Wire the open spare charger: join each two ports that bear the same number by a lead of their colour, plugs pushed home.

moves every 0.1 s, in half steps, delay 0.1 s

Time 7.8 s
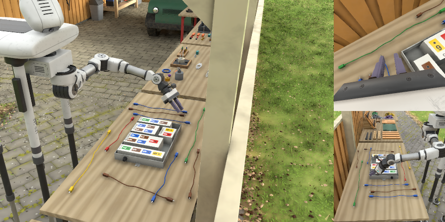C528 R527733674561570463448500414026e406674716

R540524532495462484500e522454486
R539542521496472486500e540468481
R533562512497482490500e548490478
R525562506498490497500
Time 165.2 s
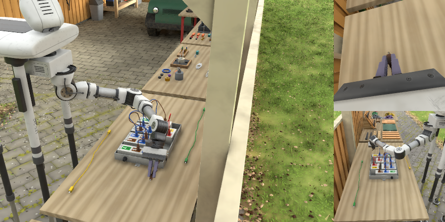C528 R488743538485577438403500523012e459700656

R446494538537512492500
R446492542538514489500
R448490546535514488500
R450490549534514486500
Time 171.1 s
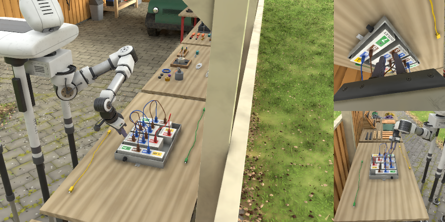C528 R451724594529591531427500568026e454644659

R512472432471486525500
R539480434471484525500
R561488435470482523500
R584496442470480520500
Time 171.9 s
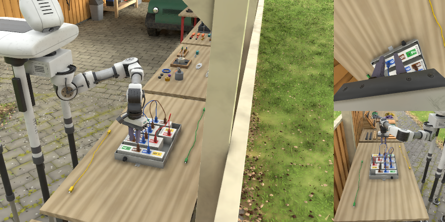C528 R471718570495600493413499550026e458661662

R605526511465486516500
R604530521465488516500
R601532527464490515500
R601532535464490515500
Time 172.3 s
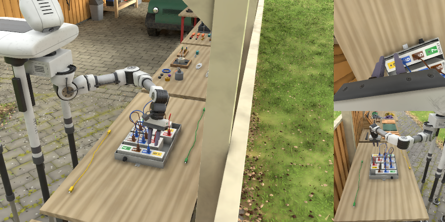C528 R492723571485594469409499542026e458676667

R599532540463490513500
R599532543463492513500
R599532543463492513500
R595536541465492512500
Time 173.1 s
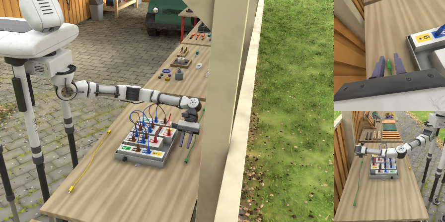C528 R529737586476564427405500531026e459699659

R505544492
R499524494
hold
hold
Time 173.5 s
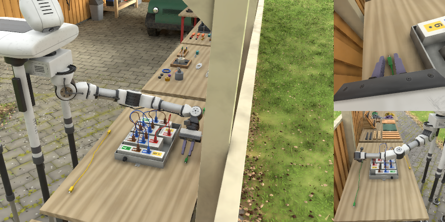C528 R531747585476562425405500530026e459703654

R500500500
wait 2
R501514497500498500500
R501528495498494501500
R503538493498492501500
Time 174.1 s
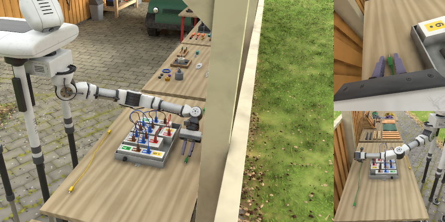C528 R531748584477562425405500530026e459703654

R503534493500494500500
R502520496500496500500
hold
R500502500
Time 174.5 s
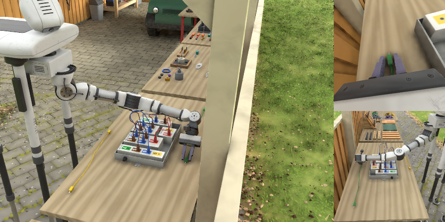C528 R531754583479561424403500526026e458707653

R500500500500500500474
hold
R500500500
hold
hold
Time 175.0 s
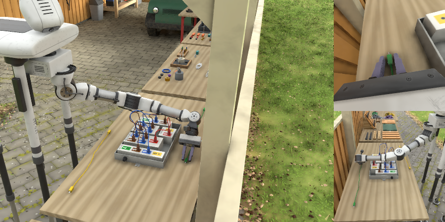C528 R531754583480561423403500525019e458707653

hold
R500498500
R500486500
R498466501502500499500
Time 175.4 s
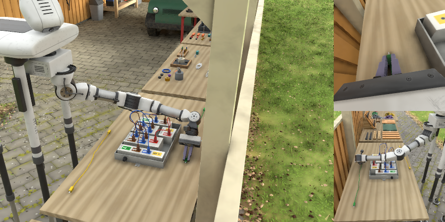C528 R531754583480561423403500525012e458707653

R493438504503504498500
R485414509506506499500
R474398516510510497500
R466396521514514496500
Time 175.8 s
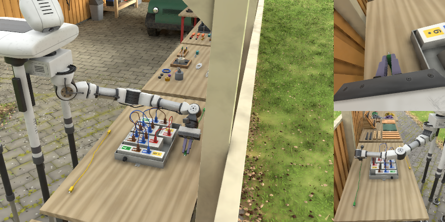C528 R529741584479564426404500528012e458702658

R458396523516518495500
R455398525517520494500
R455400534519520493500
R458404542521522492500
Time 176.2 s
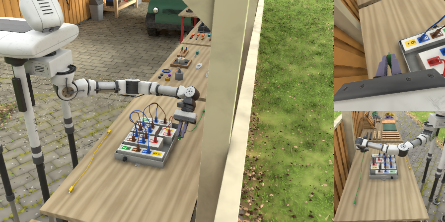C528 R521720589473573437408500539012e458690666

R463414558523524488500
R465428570524528485500
R473444582524528485500
R478456586524528485500e476434533
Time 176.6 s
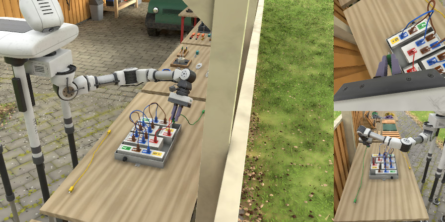C528 R514704601471584455416501555012e456677672

R483468592525528483500e471424537
R486476595524528481500e463416539
R489484598522526479500e461434540
R493488600521526478500
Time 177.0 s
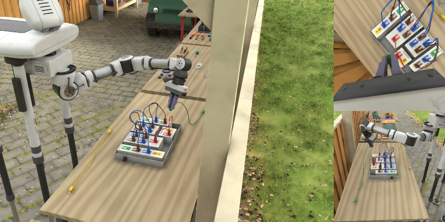C528 R510698620475593474428500570012e450663679

R497492603520526479500
R497496603519528477500
R499500602519526477500
R497502598518526475500
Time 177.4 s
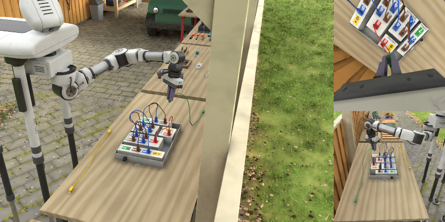C528 R509697640488599491443501582012e441656688

R496506596517526473500
R491510592516526472500
R487514585513524471500
R481518577513522471500
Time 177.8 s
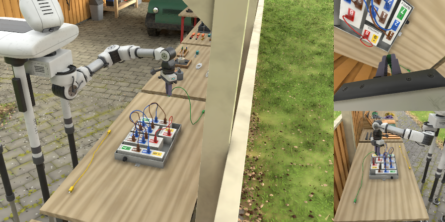C528 R508698659506600503458500591012e429655700

R473528568512520469500
R466536556512518467500
R453550538511516468500
R440560518511512468500
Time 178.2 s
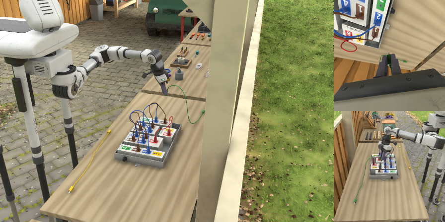C528 R502704672529595509471500596012e412659712

R432570492509506469500
R428574474507502473500
R427574465506502475500
R427574465507500477500e440556513
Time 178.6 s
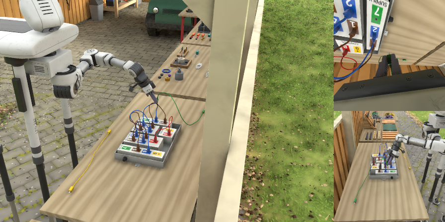C528 R488718670548587513475500597012e392668719

R439574469505500481500
R456570478502500485500
R477558488
R490542495501500497500
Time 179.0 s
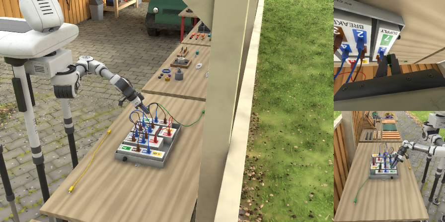C528 R477732664559579515476500597012e382679721

R497524499
hold
hold
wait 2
R502504499
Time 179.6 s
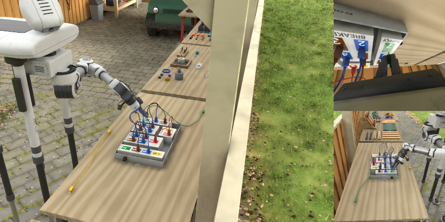C528 R476736664559579515475500597012e381683721

R502514496
R501520495
R500520496
R499516498
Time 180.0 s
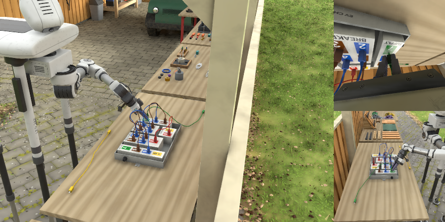C528 R476739663559579515475500597012e382684721

R503518501
R503518501
R503520501
R503522501
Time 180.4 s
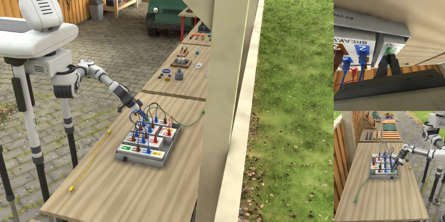C528 R476740663561578515476500597012e382685721

hold
R503520501
R503518501
R503520501
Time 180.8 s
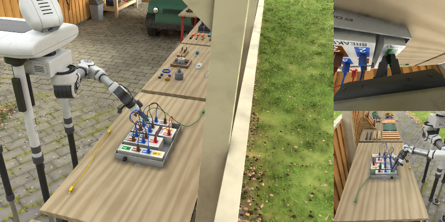C528 R476741663561578515475500597012e382686721

hold
hold
R503502501499500503500
R503502501500500504514
hold
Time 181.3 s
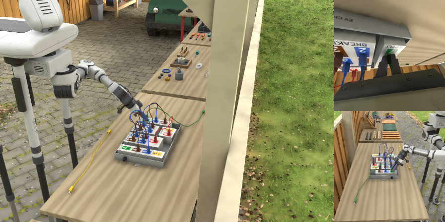C528 R476741663561578515475500597012e382686721

hold
hold
hold
hold
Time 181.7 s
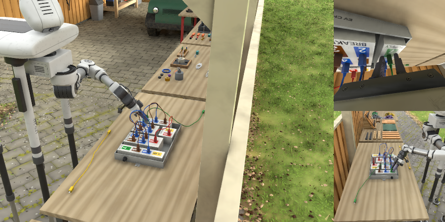C528 R477741663560579515475500597026e383685721

R497498499498500501500
R495490499499500505500
R489480497497500511500
R480464494495500519500
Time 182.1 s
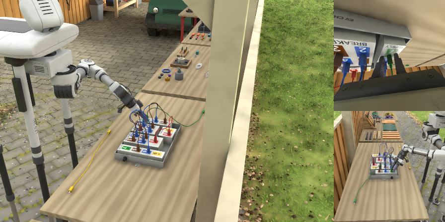C528 R476740663559580515475500597026e383684721

R473452493492500526500
R474456492494500525500e511454498
R481470495497500518500
R491486496498500508500
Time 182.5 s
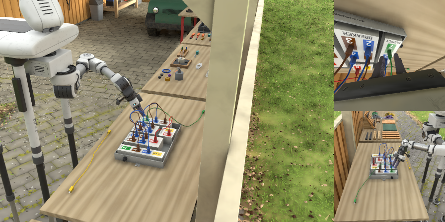C528 R471732662546588512476500597026e384675721

hold
R500500500498500501500
R500500500
hold
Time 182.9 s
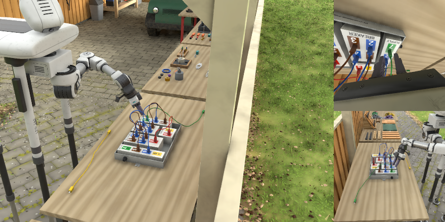C528 R470730661542590511476500597026e385673721

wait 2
R500500496 B500501500
R500500493 B499503500
R501500490 B499505500
R500500488 B498506500
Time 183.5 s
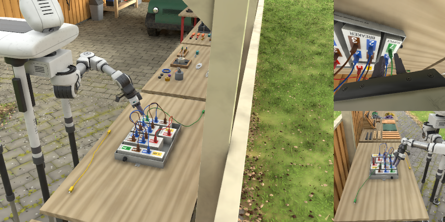C528 R470730661542590511476500597026e385673721

R500500484 B498507500
R500500481 B497509500
R499500479 B497510500
R500502477 B497512500
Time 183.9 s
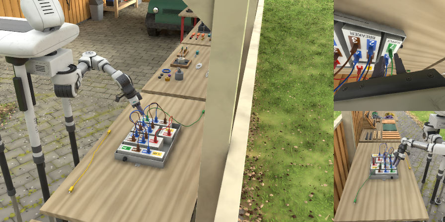C528 R470730661542590511476500597026e388673724

R501502474 B497512500
R501500471 B496514500
R500500469 B496514500
R499498468 B496515500
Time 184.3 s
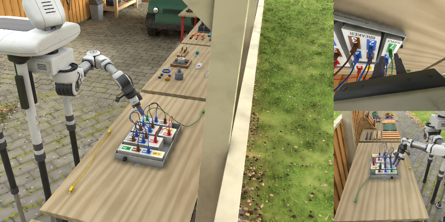C528 R470730661542590511476500597026e394672728

R499500468e539506488 B496516500
R500500465 B495517500
R500500465 B495517500
R500500465 B495517500
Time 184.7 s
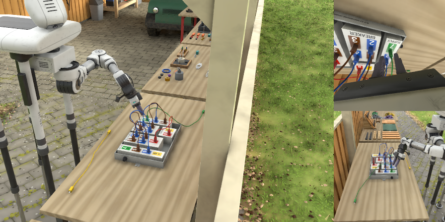C528 R470730661542590511476500597026e401673733

R500500462 B495517500
R500502462 B495517500
R499500463 B495517500
R500500465 B495517500
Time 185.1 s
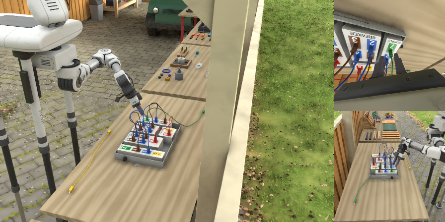C528 R470730661542590511476500597026e410672737

R501500467 B495517500
R501500467 B496516500
R499500468 B496515500
R500500469 B496514500
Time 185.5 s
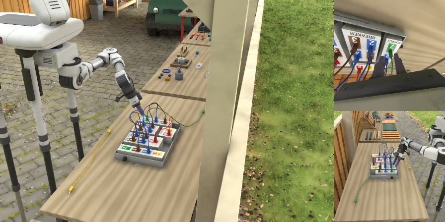C528 R470730661542590511476500597026e418672740

R499500472e531506481 B496514500
R499500475 B497513500
R500500477 B497511500
R501500478 B497510500
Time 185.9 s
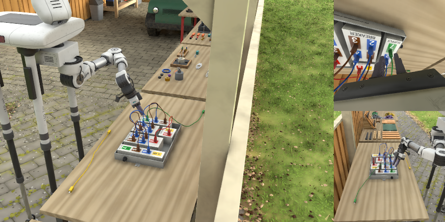C528 R470730661542590511476500597026e424673742

R499500479 B497508500
R499500487 B498507500
R500500488 B499506500
R501500490 B499505500
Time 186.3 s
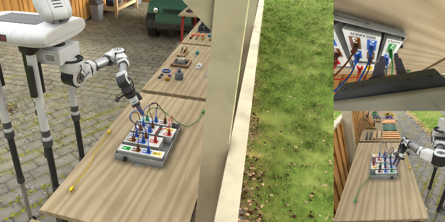C528 R470730661542590511476500597026e429672743

hold
hold
hold
hold
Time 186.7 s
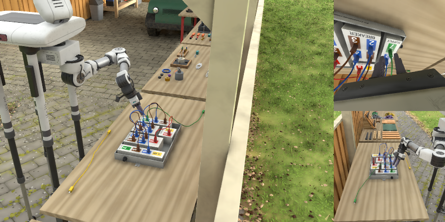C528 R470730661542590511476500597026e430672743

hold
hold
R499500503499494503500
R501500506499488503500
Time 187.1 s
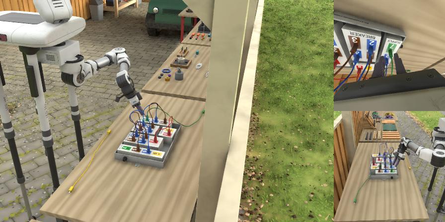C528 R470730661542590511475500597026e430672743

R504498514499478505500
R504498518498470508500
R505496523496464512500
R506498522495462510500
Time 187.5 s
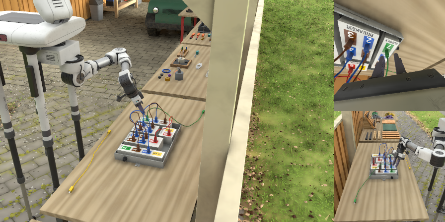C528 R471730664535592516460499592026e431672742

R505498523495460510500
R505498520495460510500e501472497
R505498520493460511500e497468499
R508496521494460509500
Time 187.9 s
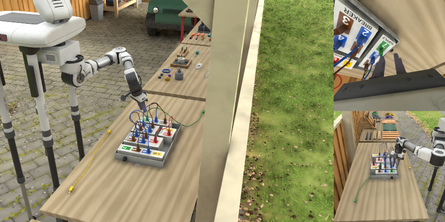C528 R472730669523595521436498577026e431671742

R507498519491462508500
R509498518491462508500
R509498518491462508500
R509498518491460508500
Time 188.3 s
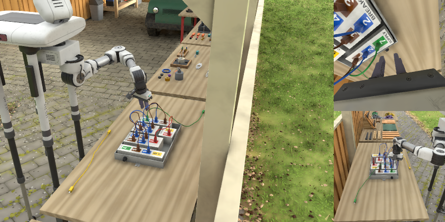C528 R474729672511597520418498557026e430670743

R510500517490460506500
R513500518489462505500
R513498518490462503500
R512498516489462505500
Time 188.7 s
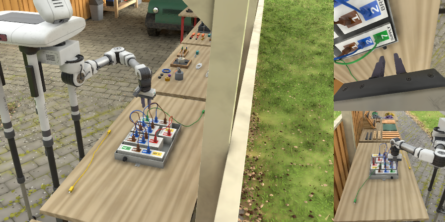C528 R476729676502599514406497533026e429672744

R516498514489460505500
R516500514488460503500
R518500515489462502500e487516510
R518500515488462500500e486522511
